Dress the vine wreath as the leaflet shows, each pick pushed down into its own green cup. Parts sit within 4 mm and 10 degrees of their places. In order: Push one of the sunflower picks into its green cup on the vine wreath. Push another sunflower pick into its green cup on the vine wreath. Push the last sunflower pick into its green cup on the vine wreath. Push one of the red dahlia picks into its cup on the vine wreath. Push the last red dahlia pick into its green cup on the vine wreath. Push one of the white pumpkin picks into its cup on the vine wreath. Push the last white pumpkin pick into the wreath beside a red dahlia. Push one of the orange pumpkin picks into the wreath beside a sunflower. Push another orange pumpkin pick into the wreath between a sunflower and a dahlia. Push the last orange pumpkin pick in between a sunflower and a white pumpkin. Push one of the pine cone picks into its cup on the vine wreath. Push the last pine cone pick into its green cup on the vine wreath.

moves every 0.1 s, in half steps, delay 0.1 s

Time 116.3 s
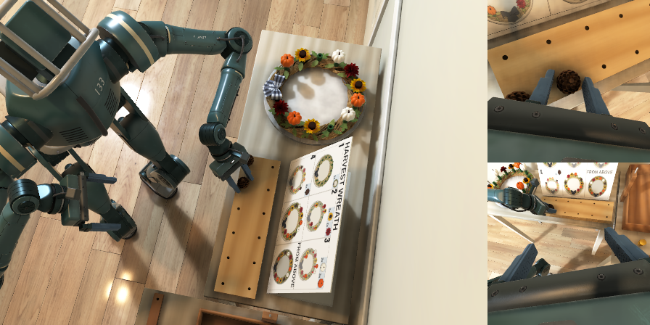C569 R420798341576564513519497402110e336814297 L495873377540582460428501430046e489827473

L500500500500500500493
hold
L500500500500500500493
hold
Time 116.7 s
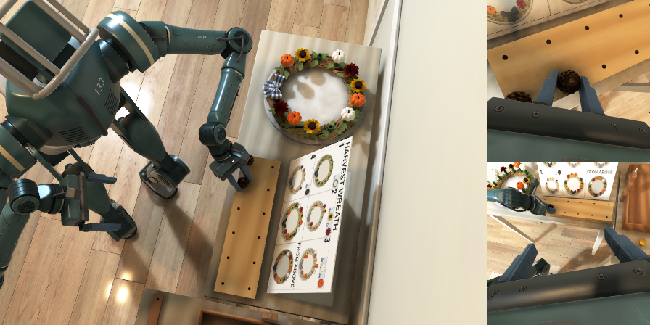C569 R420798341576564513519497402110e336814297 L495873377540582460428501430035e489827473

L500500500500500500493
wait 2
L500476500
L500450502
L503422507
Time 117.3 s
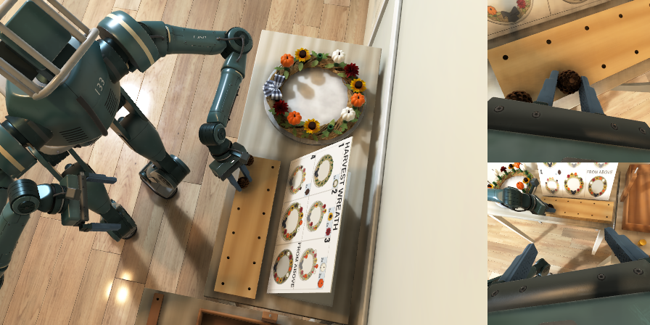C569 R420798341576564513519497402110e336814297 L495871377540582460428501430034e489827473

L509410516
L521424542500492500500e508452535
L533448569500484500500
L541472588500480500500
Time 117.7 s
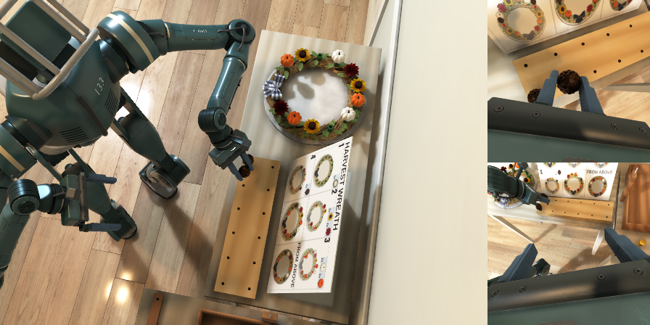C569 R420798341576564513519497402110e336814297 L498854381541582461430501429034e491819476

L545492597500478500500
L547500599500478500500
L545498597502480500500
L545498599502478500500
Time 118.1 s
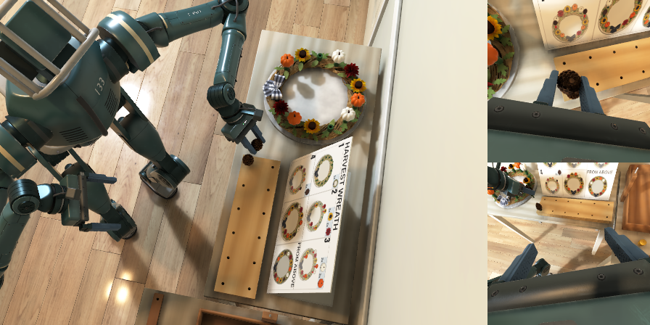C569 R420798341576564513519497402110e336814297 L507850401547582467442500418034e486808495

L547500599500478500500
L546500601500478500500
L546500601500478500500
L546500601500476500500
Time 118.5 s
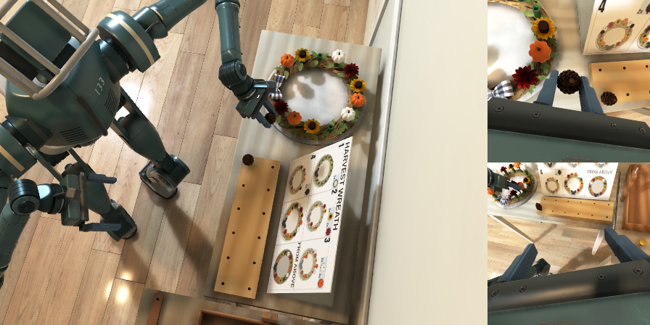C569 R420798341576564513519497402110e336814297 L517850423551582475456501410034e475795510

L547498599500476500500
L545500599502478500500e457460527
L546500601502478500500
L547500599500476500500
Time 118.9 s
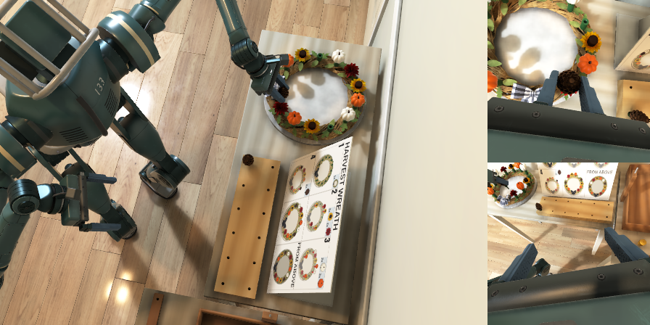C569 R420798341576564513519497402110e336814297 L528850445555582485472501404034e465783518

L545500599500474500500
L545500599500474500500
L543500596500474500500
L543502596500480498500
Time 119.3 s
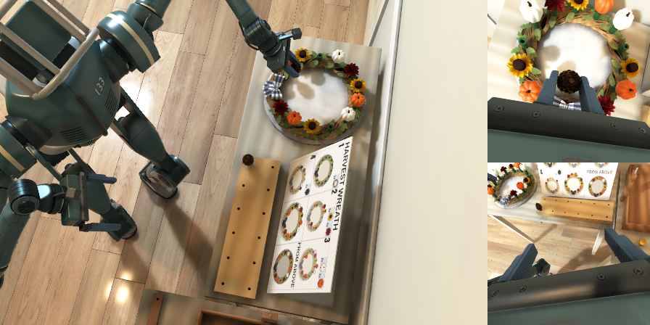C569 R420798341576564513519497402110e336814297 L538850467556582495491501400034e458777521

L542504592502488499500
L535504578500492500500
L524504555500494500500
L514502530
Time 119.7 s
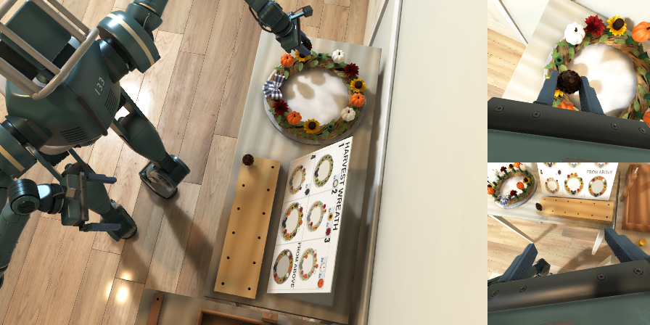C569 R420798341576564513519497402110e336814297 L547851486557582501502501400034e456775521

hold
hold
hold
hold
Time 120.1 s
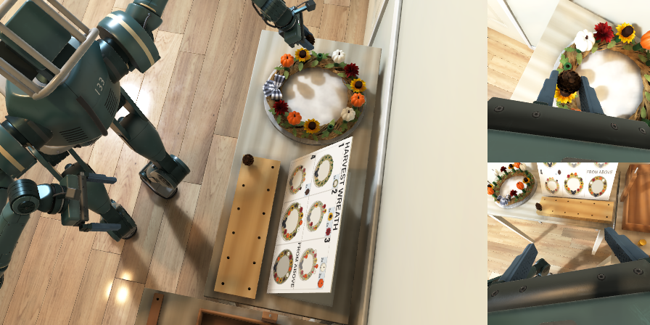C569 R420798341576564513519497402110e336814297 L548851490557582503503501400034e456775521

hold
hold
L500502498
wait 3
L522504501
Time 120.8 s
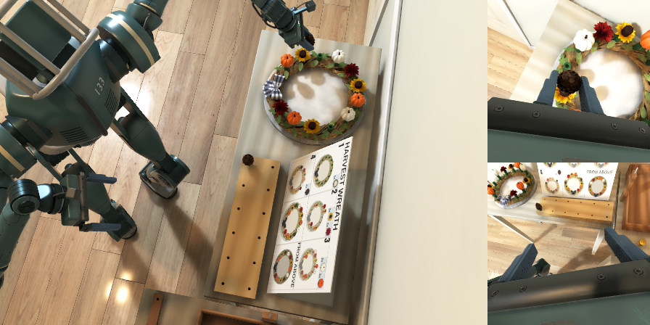C569 R420798341576564513519497402110e336814297 L548851490557582503503501400034e457775521

L545510502
L551522504
L544530504500500500500
L526534502
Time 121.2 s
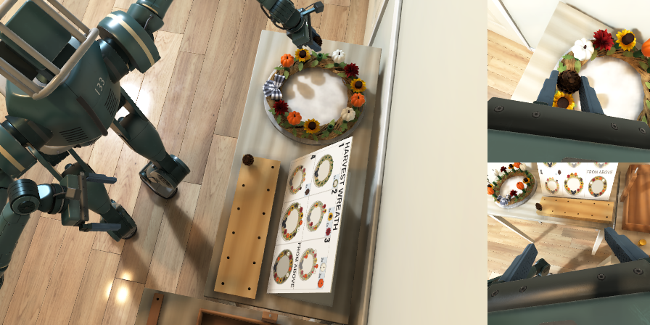C569 R420798341576564513519497402110e336814297 L556854490557582502503501400034e462779519

L510532500
L502530500
L500528500
L500528500
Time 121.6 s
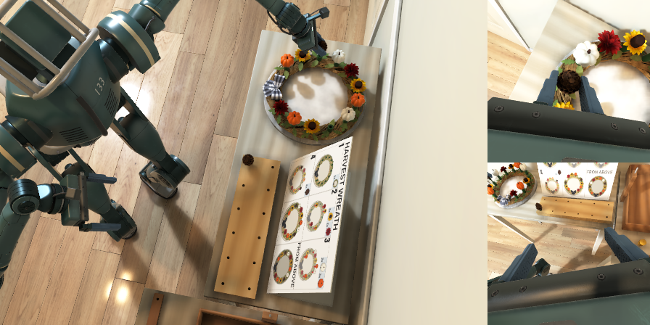C569 R420798341576564513519497402110e336814297 L559861490557582502503501400034e466783517

L500528500
L498518500
L498506500
hold
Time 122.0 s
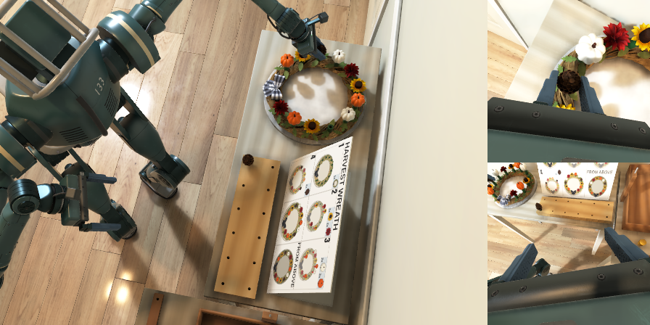C569 R420798341576564513519497402110e336814297 L559866490557582502503501400034e467785517

hold
L500504500500500502512
hold
L500504500
hold
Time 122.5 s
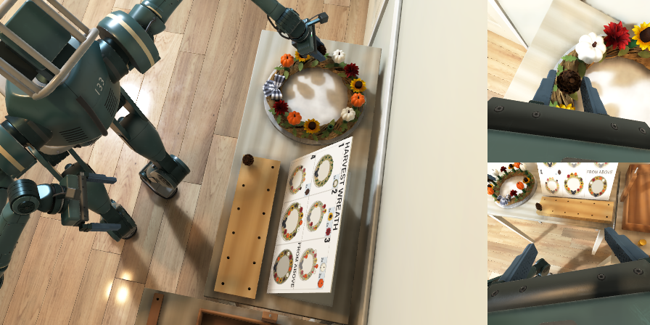C569 R420798341576564513519497402110e336814297 L559866490557582502503501400045e467785516

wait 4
L500498502
hold
hold
hold
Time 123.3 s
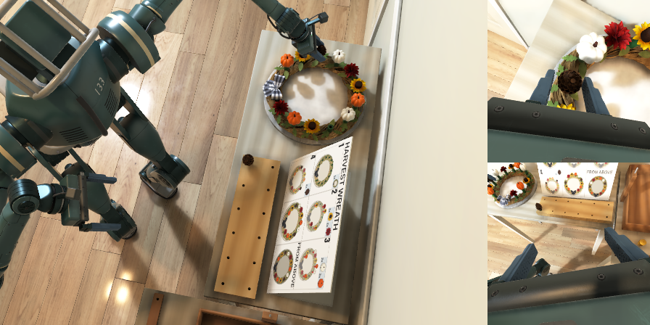C569 R420798341576564513519497402110e336814297 L559866490556582502503501400046e467785517

L494476501
L482452496500502500504
L463440481500506500500
L445448463500512500500e459466519
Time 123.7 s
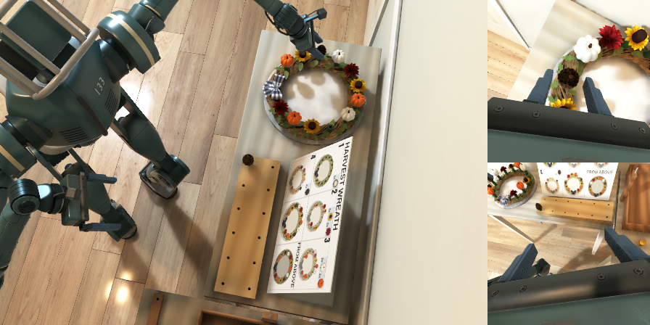C569 R420798341576564513519497402110e336814297 L556860489557582502502501400050e465782518

L429470442500520500500e459470517
L418492428500526500500e466476513
L418504419500528500500
L419506415500528502500
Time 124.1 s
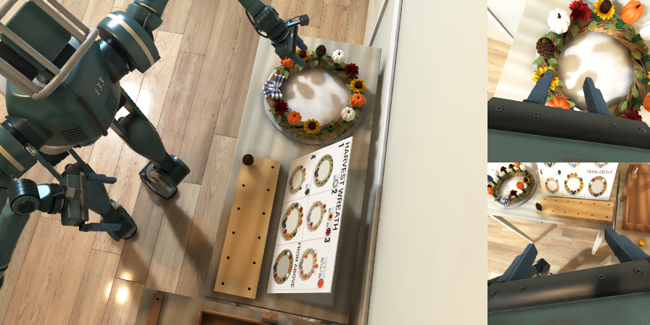C569 R420798341576564513519497402110e336814297 L541854476557582493486501401050e457775521

L426506411500526502500
L434506406500528500500
L443506402498530500500
L448506397498532501500
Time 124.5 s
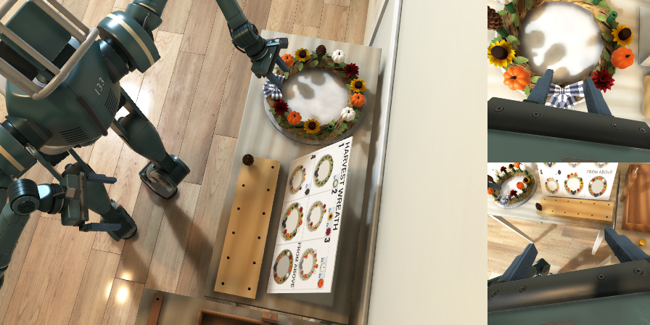C569 R420798341576564513519497402110e336814297 L525855457554582481466501406050e456775522

L453506395500532502500
L457506393500532500500
L458506392500532500500
L458504392500532500500
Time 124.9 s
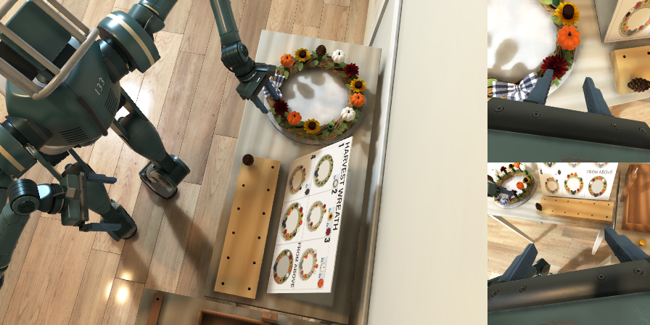C569 R420798341576564513519497402110e336814297 L515856434548582469444501417050e464782518

L458504398500532500500
L459506402500530500500
L461508403500524500500
L463510403498516500500
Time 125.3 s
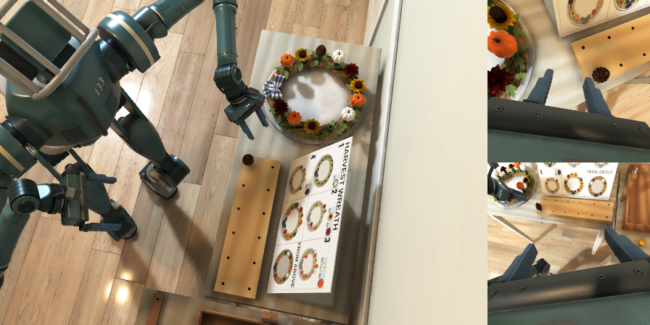C569 R420798341576564513519497402110e336814297 L506857412539583459427501432050e476796510

L468512419498510500500
L477510439500506500500e529544445
L489506469e516520467
L496502491
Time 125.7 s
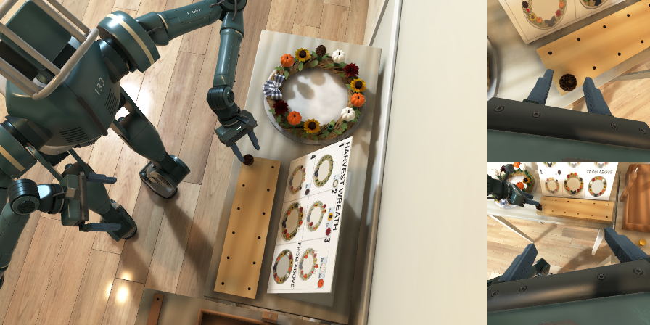C569 R420798341576564513519497402110e336814297 L499860396536582456422501437050e485810496

hold
hold
hold
hold
L500520500500500500496
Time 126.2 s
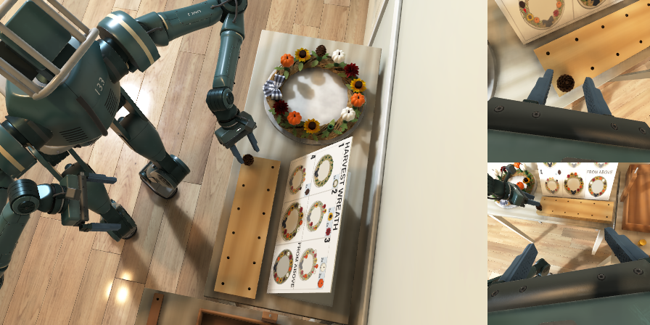C569 R420798341576564513519497402110e336814297 L499860395536582456422501437050e485810495

L500538500
L498548500
L500546500
L500538500
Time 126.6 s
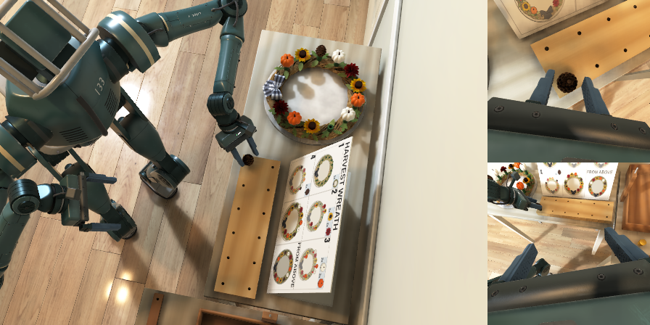C569 R420798341576564513519497402110e336814297 L499868395536582456422501437046e485813494

L500526500
L500512500
hold
hold
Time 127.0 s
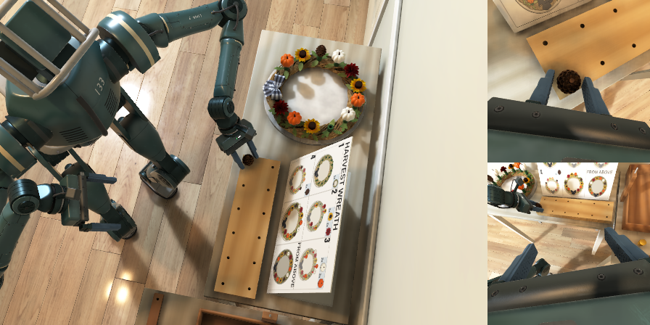C569 R420798341576564513519497402110e336814297 L499873395536582456423501437046e485815494

L500500500500500500493
hold
hold
L500500500500500500493
hold
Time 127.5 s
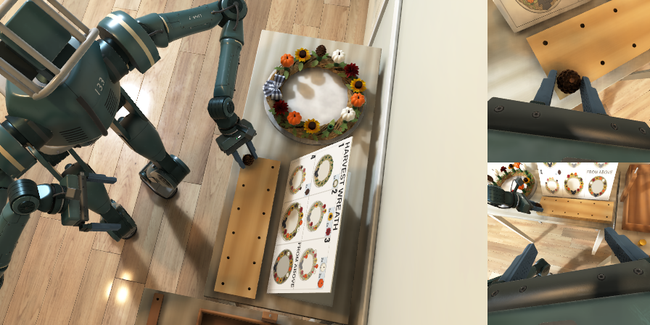C569 R420798341576564513519497402110e336814297 L499873395536582456423501437039e485815494

L500500500500500500493
hold
L500500500500500500493
L500500500500500500504
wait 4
L500478500
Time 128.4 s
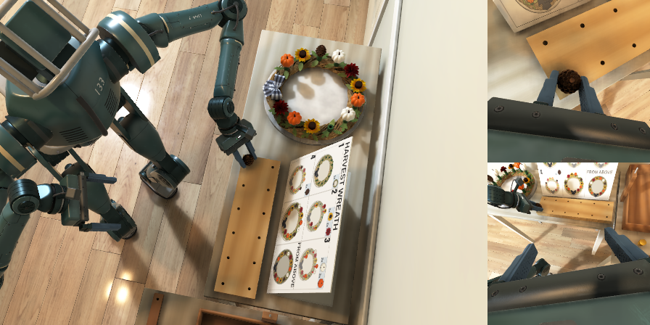C569 R420798341576564513519497402110e336814297 L499873395536582456423501437033e485815494

L500452500
L500426500
L502410500
L505402503
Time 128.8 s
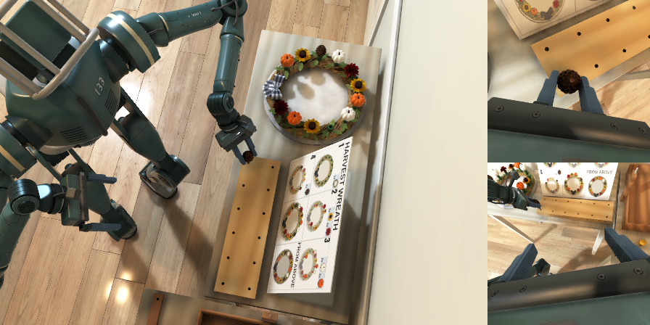C569 R420798341576564513519497402110e336814297 L499863395536582456423501437033e485812494

L515406508500498500500
L537428519500488500500
L560452533500478500500
L578478543500472500500
